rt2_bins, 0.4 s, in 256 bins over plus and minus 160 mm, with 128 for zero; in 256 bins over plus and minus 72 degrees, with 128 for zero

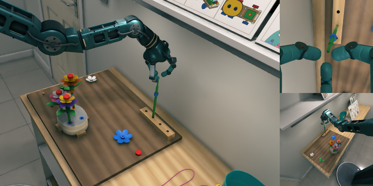R 709 -214 1064, 19 -6 -98, -86 47 -20, 19, tips 0 -18 137, 15 9 136, -15 9 137. Base. Camera 119 -850 1634, 49 62 -61, 82 -58 7

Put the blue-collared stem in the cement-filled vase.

0 129 129 122 128 128 128 222 128 128 128 128 128 128 128 128 128 128 128 128
